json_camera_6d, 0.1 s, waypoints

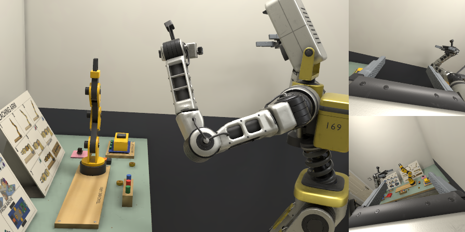R 385 -321 1639, -97 6 -24, -23 7 97, 110. L 31 -217 1327, 15 -13 98, 98 -7 -16, 110. Base. Camera 582, 7 -97 -24
{"right": {"position": [0.385, -0.321, 1.639], "rotation": [-0.071, -0.996, 0.050, -0.233, 0.065, 0.970], "gripper": 0.110}, "left": {"position": [0.031, -0.217, 1.327], "rotation": [-0.088, -0.989, -0.117, 0.984, -0.068, -0.164], "gripper": 0.110}, "base": [0.000, 0.000, 0.000]}

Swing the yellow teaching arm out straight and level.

{"right": {"position": [0.386, -0.321, 1.639], "rotation": [-0.071, -0.996, 0.050, -0.233, 0.065, 0.970], "gripper": 0.110}, "left": {"position": [0.025, -0.216, 1.327], "rotation": [-0.113, -0.977, -0.183, 0.984, -0.085, -0.155], "gripper": 0.110}, "base": [0.001, 0.000, 0.000]}
